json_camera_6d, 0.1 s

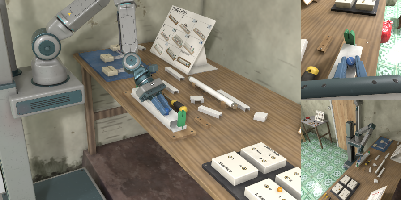R 58 38 1315, 58 80 -16, -65 34 -68, 19. Base. Camera 1528, 1 -90 -44
{"arm": {"position": [0.058, 0.038, 1.315], "rotation": [0.493, -0.497, -0.714, -0.649, 0.337, -0.682], "gripper": 0.019}, "base": [0.000, 0.000, 0.000]}

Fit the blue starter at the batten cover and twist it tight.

{"arm": {"position": [0.059, 0.040, 1.314], "rotation": [0.413, -0.469, -0.780, -0.771, 0.276, -0.574], "gripper": 0.000}, "base": [0.000, 0.000, 0.000]}
